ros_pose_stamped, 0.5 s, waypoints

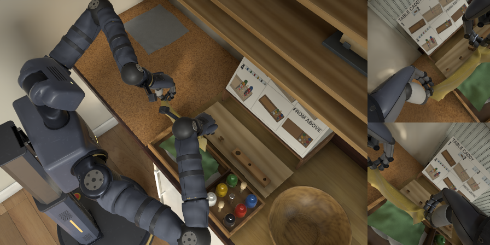R 450 -210 206, 0 3 -100, 96 27 1, 0, tips 17 43 122, 24 57 125, 6 57 124, -10 43 56, -22 42 51. L 426 -18 206, 0 -2 -100, -100 3 0, 0, tips 17 -44 121, 24 -59 125, 6 -56 124, -10 -43 56, -22 -42 51. Base. Camera 67 -691 1332, 27 42 -87, 84 -55 0
right_pose: {position: {x: 0.4501, y: -0.2101, z: 0.2063}, orientation: {x: -0.603, y: -0.798, z: -0.011, w: 0.007}}
right_gripper: {position: 0.0000}
right_thumb: {thumb_x: 0.0167, thumb_y: 0.0429, thumb_z: 0.1217}
right_index: {index_x: 0.0236, index_y: 0.0574, index_z: 0.1249}
right_middle: {middle_x: 0.0057, middle_y: 0.0571, middle_z: 0.1241}
right_ring: {ring_x: -0.0101, ring_y: 0.0428, ring_z: 0.0557}
right_little: {little_x: -0.0219, little_y: 0.0419, little_z: 0.0508}
left_pose: {position: {x: 0.4257, y: -0.0183, z: 0.2059}, orientation: {x: 0.695, y: -0.719, z: 0.007, w: 0.009}}
left_gripper: {position: 0.0000}
left_thumb: {thumb_x: 0.0166, thumb_y: -0.0445, thumb_z: 0.1212}
left_index: {index_x: 0.0238, index_y: -0.0590, index_z: 0.1248}
left_middle: {middle_x: 0.0056, middle_y: -0.0557, middle_z: 0.1237}
left_ring: {ring_x: -0.0098, ring_y: -0.0432, ring_z: 0.0558}
left_little: {little_x: -0.0217, little_y: -0.0417, little_z: 0.0511}
base: {forward: 0.0000, left: 0.0000, turn_left: 0.000}

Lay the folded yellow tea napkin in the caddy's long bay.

right_pose: {position: {x: 0.3757, y: -0.3052, z: 0.1840}, orientation: {x: -0.602, y: -0.798, z: -0.008, w: 0.007}}
right_thumb: {thumb_x: 0.0177, thumb_y: 0.0589, thumb_z: 0.1146}
right_index: {index_x: 0.0216, index_y: 0.0467, index_z: 0.1206}
right_middle: {middle_x: 0.0052, middle_y: 0.0490, middle_z: 0.1207}
right_ring: {ring_x: -0.0102, ring_y: 0.0430, ring_z: 0.0553}
right_little: {little_x: -0.0216, little_y: 0.0419, little_z: 0.0508}
left_pose: {position: {x: 0.3511, y: -0.1131, z: 0.1836}, orientation: {x: 0.695, y: -0.719, z: 0.008, w: 0.010}}
left_thumb: {thumb_x: 0.0178, thumb_y: -0.0585, thumb_z: 0.1150}
left_index: {index_x: 0.0217, index_y: -0.0486, index_z: 0.1211}
left_middle: {middle_x: 0.0058, middle_y: -0.0485, middle_z: 0.1202}
left_ring: {ring_x: -0.0099, ring_y: -0.0434, ring_z: 0.0556}
left_little: {little_x: -0.0213, little_y: -0.0417, little_z: 0.0511}
base: {forward: 0.0001, left: 0.0000, turn_left: 0.000}
